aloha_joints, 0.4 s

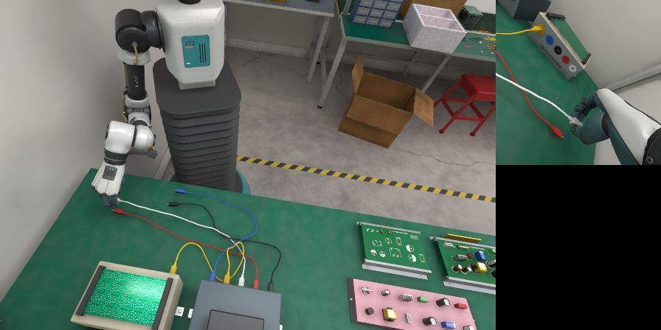R joints -6 11 128 -15 -87 19, 372 -339 107, -3 -22 -98, 93 -36 5, 9, tips 15 35 124, 23 59 125, 7 58 125, -10 43 56, -22 42 51. Torso joints 332. Base. Camera 894 -105 870, -58 23 -78, 28 96 8
[-0.097, 0.196, 2.242, -0.263, -1.525, 0.324, 0.09, 0.015, 0.035, 0.124, 0.023, 0.059, 0.125, 0.007, 0.058, 0.125, -0.010, 0.043, 0.056, -0.022, 0.042, 0.051, 0.332, 0.000, 0.000, 0.000]

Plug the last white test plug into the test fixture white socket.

[-0.085, 0.205, 2.236, -0.230, -1.514, 0.293, 0.00, 0.017, 0.057, 0.116, 0.022, 0.049, 0.121, 0.005, 0.045, 0.119, -0.010, 0.044, 0.056, -0.021, 0.042, 0.051, 0.333, 0.000, 0.000, 0.000]
